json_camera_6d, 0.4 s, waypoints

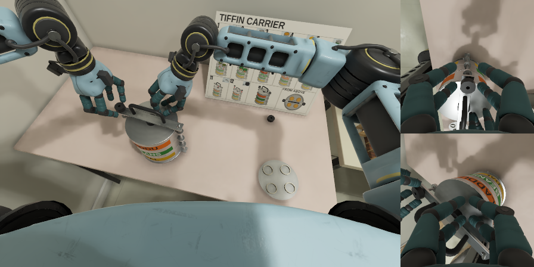R -111 -77 488, -51 50 70, 83 5 56, 4, tips 19 -10 131, 19 10 131, -19 10 131, -19 -10 132. L -245 -80 467, 0 45 89, 21 -87 44, 32, tips 19 24 131, 19 -24 131, -19 -25 131, -19 25 131. Base. Head 0 63. Camera 575, 0 -45 -89
{"right": {"position": [-0.111, -0.077, 0.488], "rotation": [-0.240, -0.866, 0.440, 0.828, 0.055, 0.559], "gripper": 0.004, "thumb": [0.019, -0.010, 0.131], "index": [0.019, 0.010, 0.131], "middle": [-0.019, 0.010, 0.131], "ring": [-0.019, -0.010, 0.132]}, "left": {"position": [-0.245, -0.080, 0.467], "rotation": [-0.979, -0.183, 0.094, 0.206, -0.875, 0.439], "gripper": 0.032, "thumb": [0.019, 0.024, 0.131], "index": [0.019, -0.024, 0.131], "middle": [-0.019, -0.025, 0.131], "ring": [-0.019, 0.025, 0.131]}, "base": [0.000, 0.000, 0.000], "head": [0.000, 1.098]}

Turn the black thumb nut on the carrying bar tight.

{"right": {"position": [-0.111, -0.076, 0.492], "rotation": [-0.239, -0.865, 0.442, 0.830, 0.055, 0.556], "gripper": 0.012, "thumb": [0.019, -0.010, 0.131], "index": [0.019, 0.018, 0.133], "middle": [-0.019, 0.021, 0.134], "ring": [-0.019, -0.010, 0.131]}, "left": {"position": [-0.241, -0.065, 0.461], "rotation": [-0.755, 0.583, -0.299, -0.655, -0.672, 0.346], "gripper": 0.019, "thumb": [0.019, 0.016, 0.131], "index": [0.019, -0.018, 0.131], "middle": [-0.019, -0.018, 0.131], "ring": [-0.019, 0.019, 0.132]}, "base": [0.000, 0.000, 0.000], "head": [-0.001, 1.095]}
